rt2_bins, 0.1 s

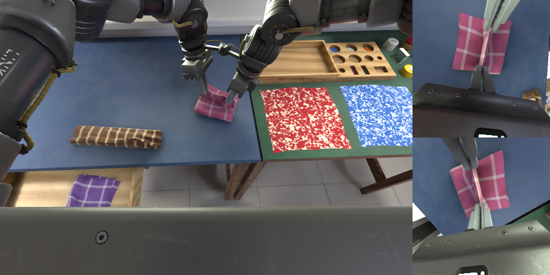R 540 -78 829, -2 29 -96, 90 -41 -14, 4. L 577 7 829, -24 -19 -95, -90 41 14, 4. Base. Head 0 62. Camera 115 0 1357, 47 0 -88, 0 -100 0

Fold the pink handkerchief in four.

0 131 126 123 128 128 128 241 130 127 123 128 129 128 241 128 128 128 128 128
